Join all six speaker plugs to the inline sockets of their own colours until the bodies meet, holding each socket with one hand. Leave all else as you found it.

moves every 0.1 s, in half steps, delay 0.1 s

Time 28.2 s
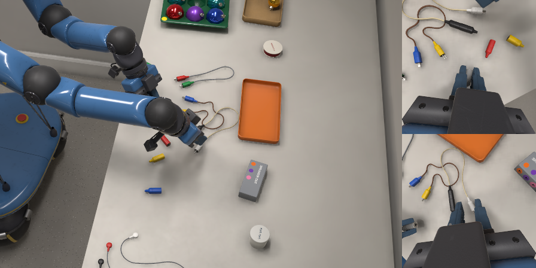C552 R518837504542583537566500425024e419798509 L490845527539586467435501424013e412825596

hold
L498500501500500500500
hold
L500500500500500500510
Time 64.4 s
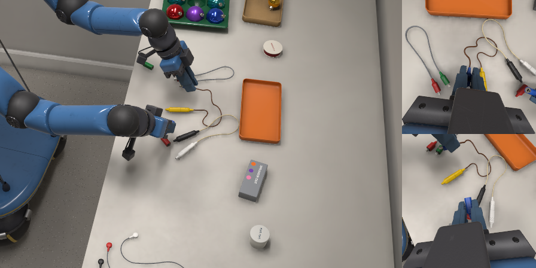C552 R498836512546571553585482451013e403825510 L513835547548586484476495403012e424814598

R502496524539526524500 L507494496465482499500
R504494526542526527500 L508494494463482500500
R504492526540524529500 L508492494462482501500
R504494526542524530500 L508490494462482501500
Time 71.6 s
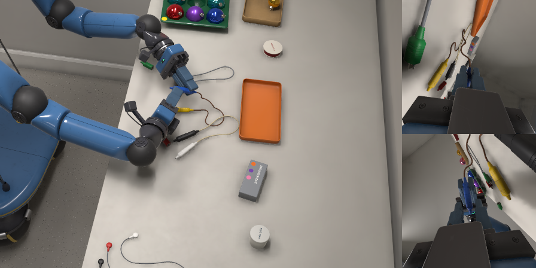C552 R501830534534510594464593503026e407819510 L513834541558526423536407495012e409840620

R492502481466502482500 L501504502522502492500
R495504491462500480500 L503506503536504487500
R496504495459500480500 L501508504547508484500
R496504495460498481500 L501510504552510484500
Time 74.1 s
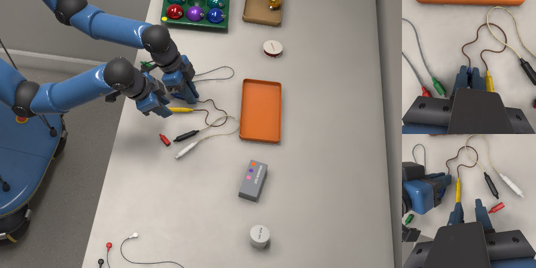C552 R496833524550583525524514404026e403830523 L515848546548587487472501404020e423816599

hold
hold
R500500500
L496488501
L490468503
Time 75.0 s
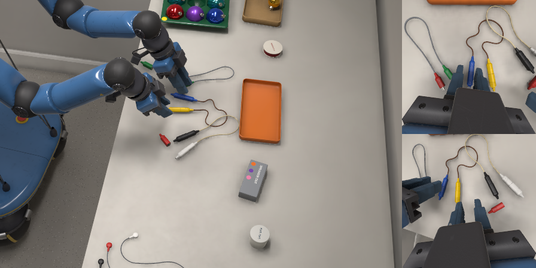C552 R496833524550583525524515404023e403830523 L507839552548586484469500405024e420822601

R517504551493490501500 L428494567500516497500
R526504567490488501500 L428496569499516496500
R528506576492486499500 L428496569497514497500
R528506579492484499500 L426496568499514498500
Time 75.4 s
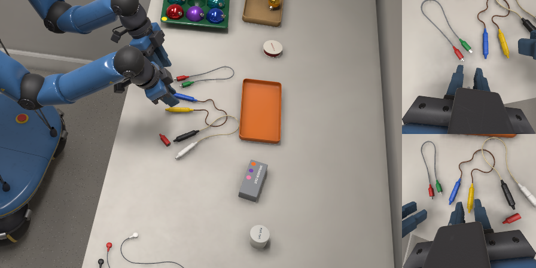C552 R501834536548585524532509406023e405828529 L490838566549584477458500409024e410836611

R526506577490484498500 L433494560500514497500
R526506577490484498500 L445496550500512497500
R524506569492486499500 L463498534500508500500
R521504556494490500500
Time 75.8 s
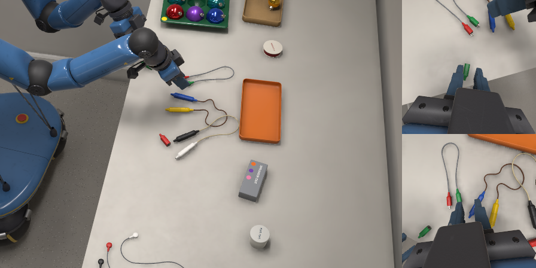C552 R507836555545586524545502411023e410822539 L476836579548583472449500414024e400846621

R513504536496494501500 L497500503
R506500516
L500500500
hold
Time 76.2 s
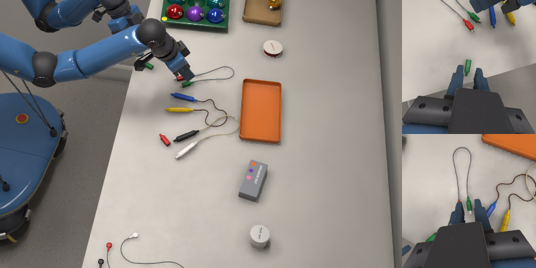C552 R509836560544587523547500412023e412820542 L476836579548583472449500414024e400846622

hold
R503516503 L504516499500500500508
R507534505 L509532495
R510544505 L512540492499502498500
R510542505 L512540492
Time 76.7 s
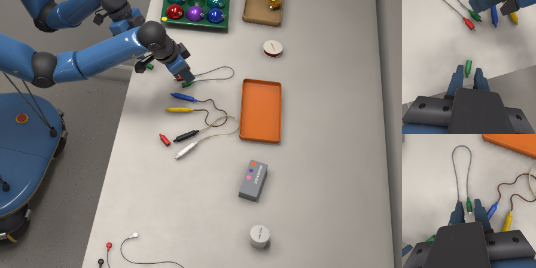C552 R510840561544587524547500412023e411821542 L477840579548583472449500414024e399847622

R507532505500502497500 L509532495
R505520503 L505522496
R503510503500500500500 L503510497
hold
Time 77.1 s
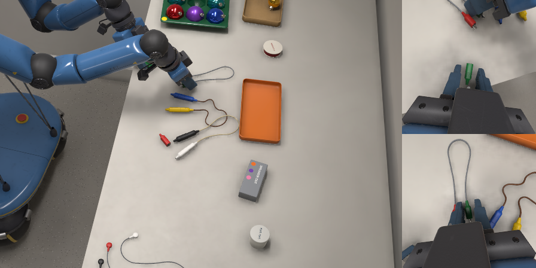C552 R512848562545586523546500411023e410823543 L479847578548583471448500415032e396849624

hold
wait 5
R498500501500500500477 L498498501500500500468
hold
R498500504
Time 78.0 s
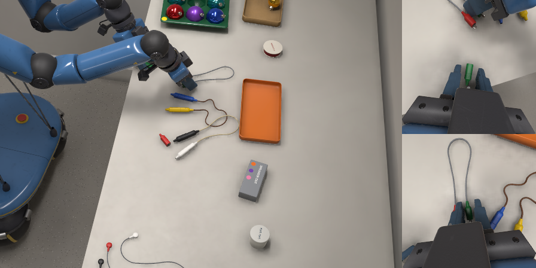C552 R512848562544587523547500412023e410822543 L480848578548583471448500415032e396849624

R497498505
hold
L499496498
R500488500 L499484498
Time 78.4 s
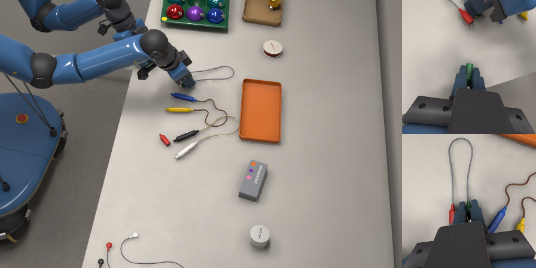C552 R511848563544587523547500412012e410823543 L479847578548583471448500415013e396849624

R500476500 L501470502500502497500
R497462500 L506458510499512490500
R494454502 L513454521499522480500
R491454505 L516462528498528470500
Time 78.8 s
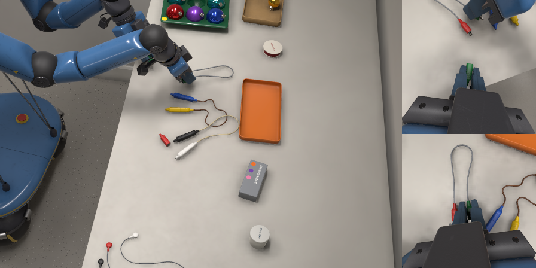C552 R511842563544586523547500412012e411821543 L480840579551580467443503418013e398848624

R491464505 L515474530499530464500
R494480502 L512482527500526469500
L510486521501520476500
L506494510500510487500
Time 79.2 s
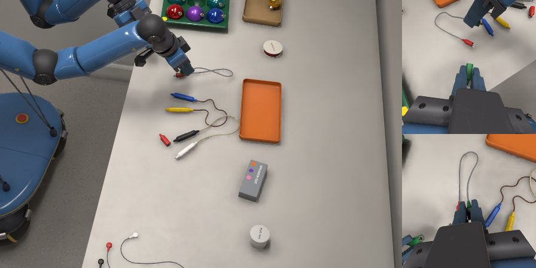C552 R510836563544587523547500412012e412820544 L484835585560567455429518432013e395851630

L503498503
hold
L500498500500500500500
hold
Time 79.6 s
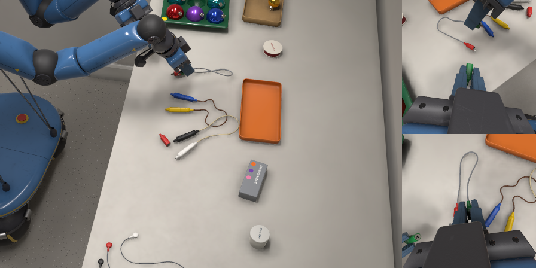C552 R510836563544587523547500412012e412820544 L484834586561564454428520433013e393851632

hold
L499500498
hold
hold
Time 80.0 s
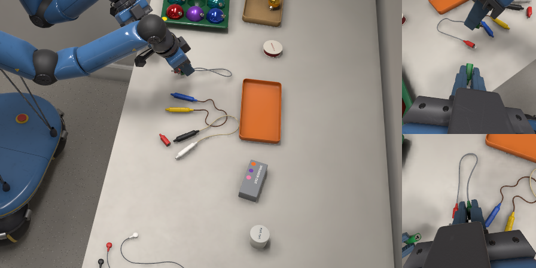C552 R510836563544587523547500412012e412820544 L484834586561564454428520433013e393851632

hold
hold
hold
hold
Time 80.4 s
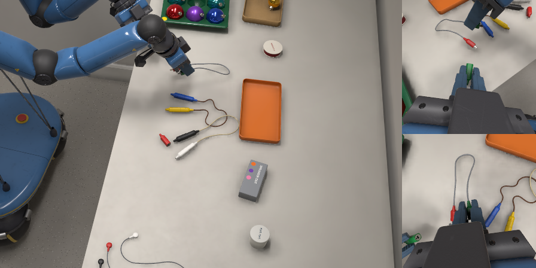C552 R510836563544587523547500412012e412820544 L484834586561564454428520433013e393851632

hold
hold
hold
hold
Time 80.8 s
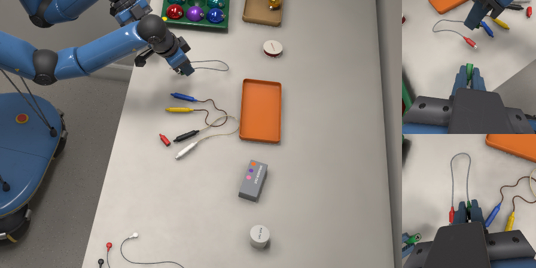C552 R510836563544587523547500412012e412820544 L484834586561564454428520433013e393851632

hold
hold
hold
hold
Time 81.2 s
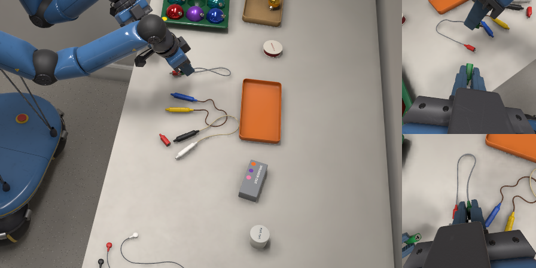C552 R510836563544587523547500412012e412820544 L484834586561564454428520433013e393851632

hold
hold
hold
hold
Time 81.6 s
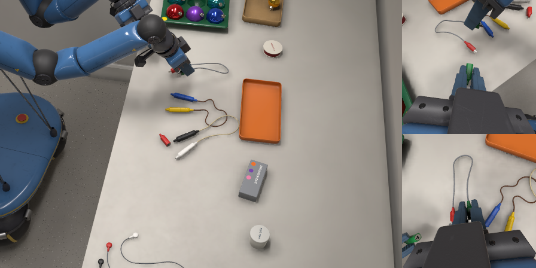C552 R510836563544587523547500412012e412820544 L484834586561564454428520433013e393851632

hold
hold
hold
hold
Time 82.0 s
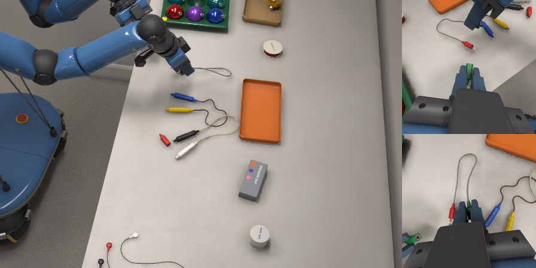C552 R510836563544587523547500412012e412820544 L484834586561564454428520433013e393851632

hold
hold
hold
hold
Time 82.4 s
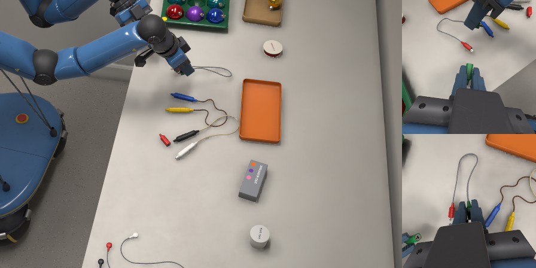C552 R510836563544587523547500412012e412820544 L484834586561564454428520433013e393851632

hold
hold
hold
hold
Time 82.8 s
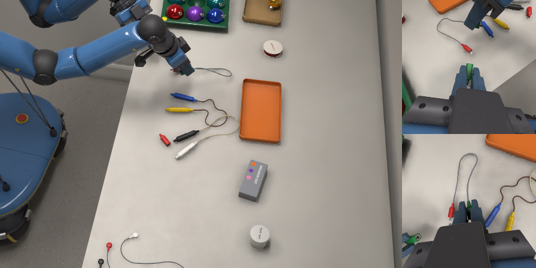C552 R510836563544587523547500412012e412820544 L484834586561564454428520433013e393851632

hold
L510508499502498512500
L520518499504496526500
L528526499504492536500
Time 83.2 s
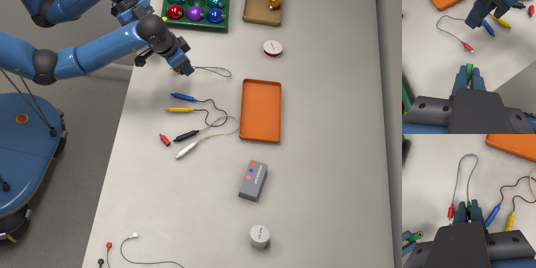C552 R510836563544586523547500412012e412820544 L486836586555570455427514433013e398849630

L530534498507490539500
L521538500506492529500
L511536501503494516500
L503528500501496507500
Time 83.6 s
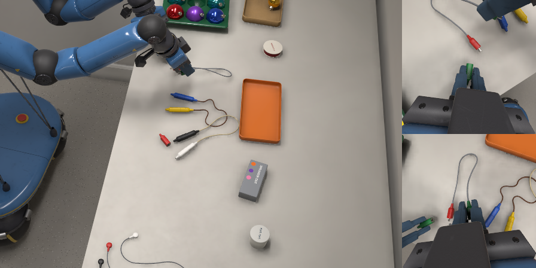C552 R510836563544587523547500412012e412820544 L491844585541582461430501429013e406844628

L500518500
L500510500
hold
hold
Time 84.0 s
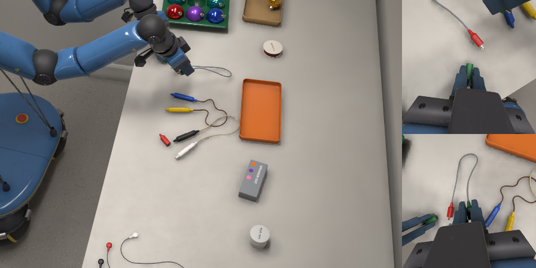C552 R510836563544587523547500412012e412820544 L492847585540583461431500428013e406845628

hold
hold
hold
hold
